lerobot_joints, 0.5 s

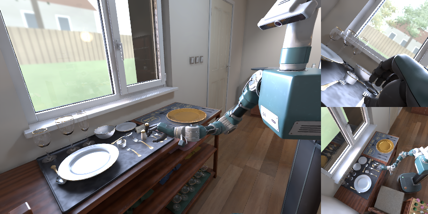R joints 19 28 -44 111 -45 -59 73, 604 -100 834, 77 -12 -63, 62 -8 78, 27, tips 15 26 125, 22 68 125, 4 68 126, -12 68 121, -28 70 109. Torso joints 604. Base. Camera 391 605 1245, 20 -93 -31, -98 -19 -7
{"j1.pos": 19.0, "j2.pos": 28.5, "j3.pos": -44.0, "j4.pos": 111.2, "j5.pos": -45.4, "j6.pos": -59.3, "j7.pos": 72.9, "grip.pos": 28, "thumb_x.pos": 15.1, "thumb_y.pos": 26.2, "thumb_z.pos": 124.5, "index_x.pos": 21.6, "index_y.pos": 67.8, "index_z.pos": 124.9, "middle_x.pos": 3.7, "middle_y.pos": 67.8, "middle_z.pos": 125.6, "ring_x.pos": -12.4, "ring_y.pos": 67.5, "ring_z.pos": 121.2, "little_x.pos": -27.6, "little_y.pos": 70.0, "little_z.pos": 109.3, "t1.pos": 604.3, "forward.pos": 0.0, "left.pos": 0.0, "turn_left.pos": 0.0}

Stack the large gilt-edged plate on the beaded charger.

{"j1.pos": 32.8, "j2.pos": 19.5, "j3.pos": -49.2, "j4.pos": 90.4, "j5.pos": -40.5, "j6.pos": -37.4, "j7.pos": 74.4, "grip.pos": 27, "thumb_x.pos": 14.9, "thumb_y.pos": 26.1, "thumb_z.pos": 124.5, "index_x.pos": 21.6, "index_y.pos": 67.7, "index_z.pos": 124.9, "middle_x.pos": 3.8, "middle_y.pos": 67.7, "middle_z.pos": 125.7, "ring_x.pos": -12.4, "ring_y.pos": 68.0, "ring_z.pos": 121.1, "little_x.pos": -27.9, "little_y.pos": 69.4, "little_z.pos": 109.3, "t1.pos": 604.2, "forward.pos": 0.0, "left.pos": 0.1, "turn_left.pos": 0.0}
